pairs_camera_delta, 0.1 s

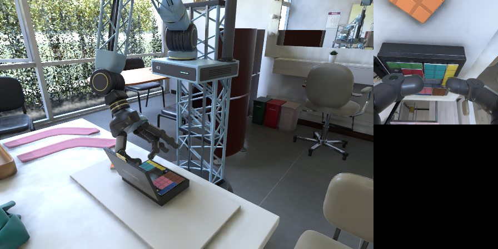R -128 116 722, 44 90 -3, 65 -30 70, 28, tips 0 -28 157, 30 111 168, 0 23 160, -30 110 168. Base. Camera 438, 1 -92 -38

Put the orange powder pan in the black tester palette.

position x=-15 y=-11 z=+17 rotation rx=+3.9 ry=-11.2 rz=+1.9 grip=+4 thumb thumb_x=+0 thumb_y=-2 thumb_z=+1 index index_x=+0 index_y=+10 index_z=-8 middle middle_x=+0 middle_y=+5 middle_z=+0 ring ring_x=+0 ring_y=+10 ring_z=-7 | base forward=+0 left=+0 turn_left=+0.0
